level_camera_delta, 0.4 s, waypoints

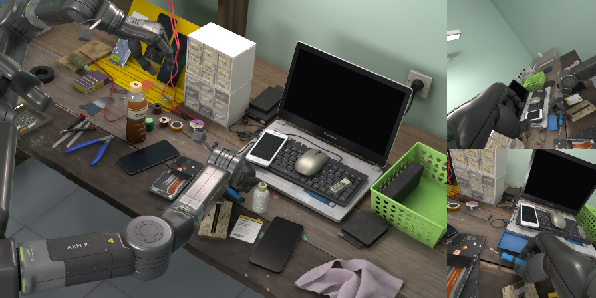R 95 1242 1374, -24 94 24, 71 0 71, 2, tips 15 35 124, 16 60 125, 7 45 62, -10 43 56, -22 42 51. L -78 941 1436, 42 91 -5, -90 42 10, 14, tips 15 -27 124, 15 -67 125, 6 -43 74, -10 -40 66, -21 -40 59. Camera 1264, 4 63 77, 100 -7 0

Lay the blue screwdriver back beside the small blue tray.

R500504500500500500498t501515495i502486495m500500500r500499501l501500500 L500500499500500500499t500500500i500500500m499501500r500500499l500500500
